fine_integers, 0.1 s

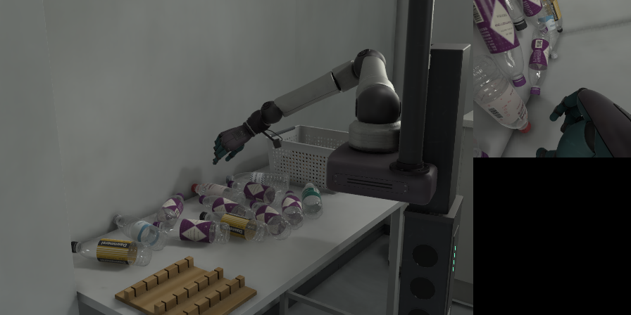R 627 -161 892, 63 -15 -76, 27 96 4, 28, tips 15 17 124, 15 77 125, 6 44 74, -10 41 66, -22 39 60. Base. Camera -303 1418 1453, 46 -84 -29, -88 -48 -2
62729,-16114,89243,3492,24154,-787,2782,1495,1723,12448,1524,7656,12530,628,4354,7435,-1038,4061,6631,-2158,3931,5997,0,0,0

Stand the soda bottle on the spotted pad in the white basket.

65515,-13968,84499,2117,23884,-845,2790,1482,1709,12447,1491,7698,12545,627,4357,7464,-1045,4063,6634,-2127,3939,5999,1,0,0
